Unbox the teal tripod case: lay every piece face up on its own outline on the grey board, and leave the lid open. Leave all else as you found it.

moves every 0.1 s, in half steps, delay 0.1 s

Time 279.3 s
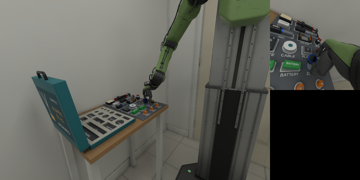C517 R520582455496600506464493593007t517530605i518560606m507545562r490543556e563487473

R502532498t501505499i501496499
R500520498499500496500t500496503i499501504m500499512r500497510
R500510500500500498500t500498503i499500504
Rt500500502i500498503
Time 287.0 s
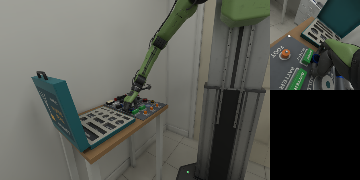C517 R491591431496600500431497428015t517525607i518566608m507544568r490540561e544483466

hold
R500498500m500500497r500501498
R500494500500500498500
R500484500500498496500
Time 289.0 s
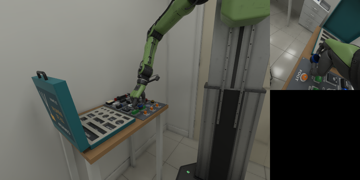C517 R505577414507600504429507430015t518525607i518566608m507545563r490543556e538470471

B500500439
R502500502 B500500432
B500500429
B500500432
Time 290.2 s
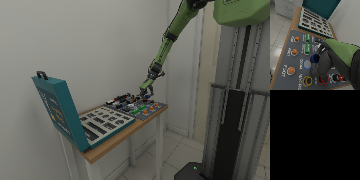C517 R519577455508600501408507461015t518525607i518566608m507545563r490543556e572470497

hold
R502512499499502503500
R502526499498502505500
R502538499499502507500
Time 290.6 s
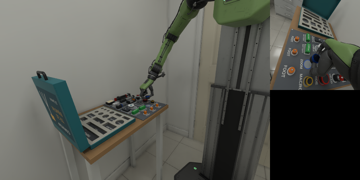C517 R520578455507600500408506461015t518525607i518566608m507545563r490543556e573472496

R501544502500504509500
R500542500501504506500
R501534497500502504500
R501524497500502504500
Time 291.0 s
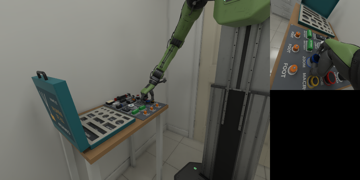C517 R520587455501600500407501463015t518525607i518566608m507545563r490543556e581482491

R500518500
R498512501
R500508500t501507497i501492497
Rt500502499i500497499
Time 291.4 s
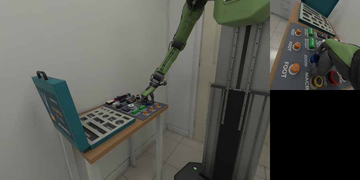C517 R520590455500600500407500464015t518525607i518566608m507545563r490543556e584487488

Rt500499500i500501500
Rt499497500i500502500
Rt499496500i500503499
Rt499495500i500504499
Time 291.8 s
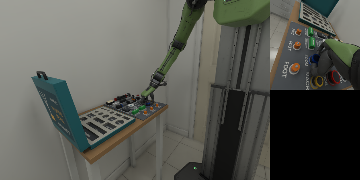C517 R520591455500600500407500464018t517523607i518569608m507545563r490543556e584487487

Ri499506500m500499505r500498504
Ri499504500m500499506r500499505
Rm500500506r500500506
Rm500500506r500499506
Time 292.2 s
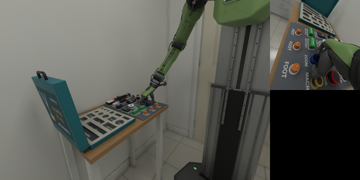C517 R520591455500600500407500464025t517519607i517574607m507544568r490542560e584487487

Rm500500505
Rm500499504r500499503
hold
R500496500r500500501
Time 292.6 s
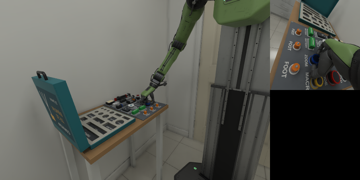C517 R520591455500600500407500464025t517519607i517574607m507543574r490540565e584487487

R500480500501498497500
R494464501
R471460498504502498500
R440466495511506504500t499496500i499504500
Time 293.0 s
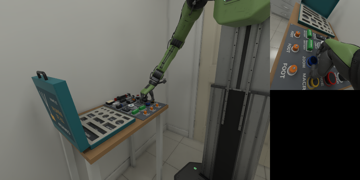C517 R519586455501600501407501463025t517519607i517574607m507543574r490540566e582483490

R415478494513512509500
R404490492515516513500
R404500492515516513500
R411506493514514511500
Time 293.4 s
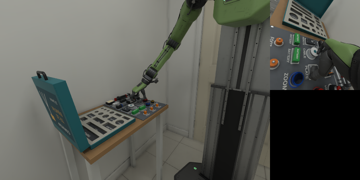C517 R501582454495599510404498472030t516516607i516578607m507543574r490540566e574485488

R434516496511510508500
R461524496508506503500
R482518500504504500500
hold
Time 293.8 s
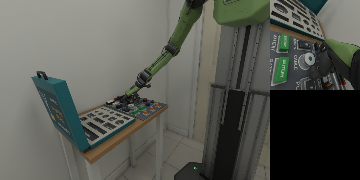C517 R489586454492598518402496478030t516515607i516578607m507543574r490540566e570495479

hold
hold
R499512498
R499524498498500501500
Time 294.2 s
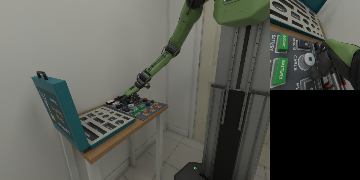C517 R489586454492598518402496479030t516515607i516578607m507543574r490540566e570496478

R499524498
R501516497
R502512495500500500500
R501508493
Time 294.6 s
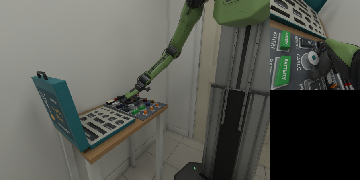C517 R489590453492598517402496479030t516515607i516578607m507543574r490540566e570499475

R502504490500500500500
R502500490
hold
R501500497500500500500
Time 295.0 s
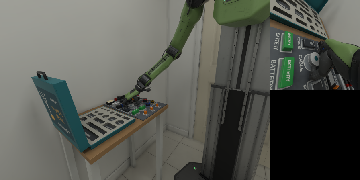C517 R489591452492598517402496478030t516515607i516578607m507543574r490540566e570501473

hold
Rt501505499i501495500
hold
Ri501495500
Rt500504500i500495500
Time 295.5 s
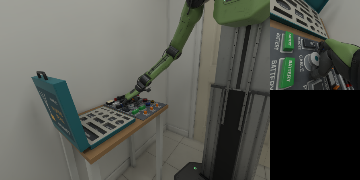C517 R489591451493598517402496478025t516519606i517575607m507543574r490540566e570501473

Rt500501500i500498500
Rt500505499i501495498m500500498r500500498
Rt500508498i501492497m500500497r500500497
Rt500509498i501491497m500500497r500500497
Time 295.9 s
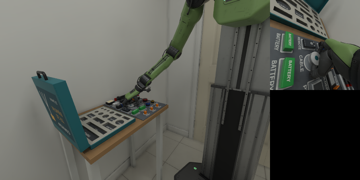C517 R489591451493598517402496478024t517519607i517573608m507543574r490540565e570501473

Rt501510498i502490497m500500497r500500497
Rm500500497r500500497
Rm500500497r500500497
Rt500510497m500500497r500501497
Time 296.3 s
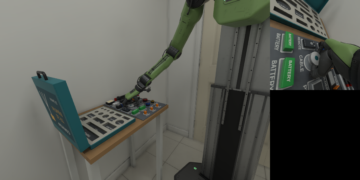C517 R489591451493598517402496478024t517520607i517573608m507543569r490541561e570501473

hold
R498498501m500500497r500501497
R500494500
R500484500
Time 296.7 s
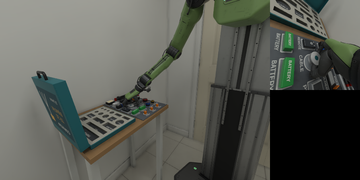C517 R489591451493598517402496479024t516520607i517573608m507543565r490542557e570501473

R500468500t501510497m500501498r500501499
R505464497500502500500
R521472497498506496500
R522494496497506495500
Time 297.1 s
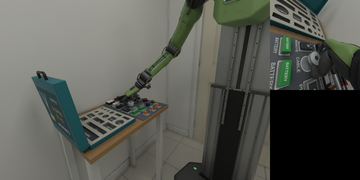C517 R490585451493598517402497480024t516520607i517573608m507544563r490543556e570497477

R513522498498504496500
R504534498
R499526498
R499516498
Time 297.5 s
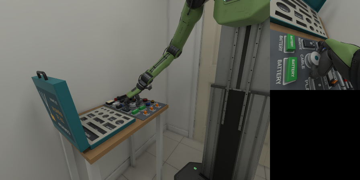C517 R492589451496599516402498482024t517520607i517573608m507544563r490543556e572498476

R500510500
R500506500t500505499i500495499
Rt499500500i500499500
Rt500498500i500502500
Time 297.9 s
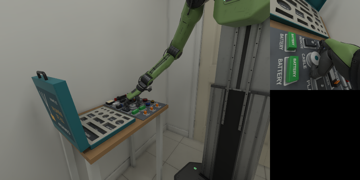C517 R492591451496599516402499482024t516520607i516573608m507544563r490543556e572500474

Rt499497500i500503500
Rt499496501i500505500
Rt500497501m500500502r500499502
Rt500499500m500500506r500499505
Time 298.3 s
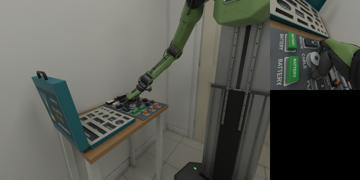C517 R492591451496599516402499482030t515516607i517577608m507544563r490543556e572500474

Ri499501499m500498507r500497506
Rm500499507r500498506
Rm500500505r500499505
hold
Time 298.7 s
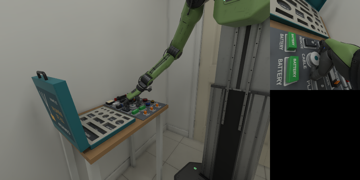C517 R492591451496599516402499482030t516515607i516579607m507543571r490540563e572500474

Rm500501502
Rr500500501
R502490499
R502474499
R508454503502500499500
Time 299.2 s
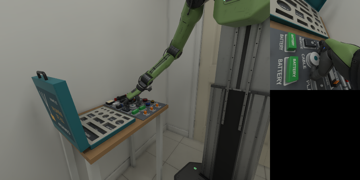C517 R493590451496599516402499482031t516516607i516579607m507544574r490540566e572500475

R519440508505502497500
R535432512508502494500
R550430516509502491500
R559432521511502490500t499494508i499508513
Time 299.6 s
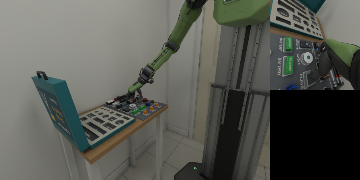C517 R498577453498598520401502483031t516516607i516579607m507544574r490540566e571490484

R561436522513502490500t500489515i499516518
R555444518513502490500t500479515i500521513
R544456514512502492500t501479507i501516503
R531472510508502494500
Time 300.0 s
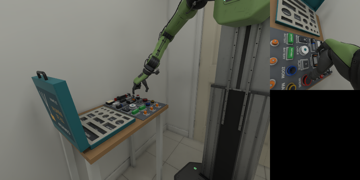C517 R509564457505596529402510485059t516498624i515600625m507544574r490540566e564470495

R516486506t499493499i500503499
R506496504
hold
hold
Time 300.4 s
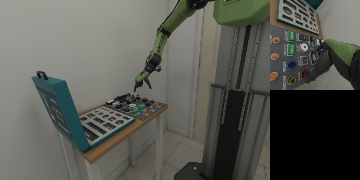C517 R512561459507595531402512486072t515488623i515605624m507544574r490540566e560463497

hold
hold
hold
hold
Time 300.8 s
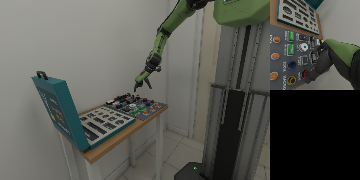C517 R512561459507595531402512486072t515488623i515605623m507544574r490540566e560463497

hold
hold
hold
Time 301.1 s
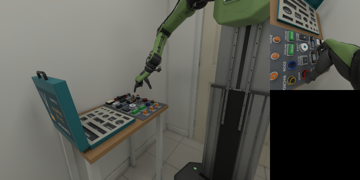C517 R512561459507595531402512486072t515488623i515605623m507544574r490540566e560463497

hold
hold
hold
hold
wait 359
done
